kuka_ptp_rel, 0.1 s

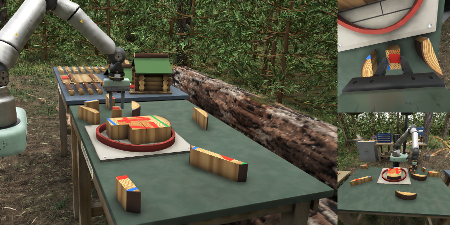R joints -52 42 -36 102 33 47 96, 515 219 76, 0 0 -100, -99 12 0, 38. Torso joints 531. Base. Camera 170 -1289 497, 35 89 -28, 93 -36 4

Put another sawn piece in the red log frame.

PTP_REL {A1 0.35, A2 -2.14, A3 -0.05, A4 0.27, A5 -2.09, A6 1.15, A7 -3.11}
GRIP(27.9)
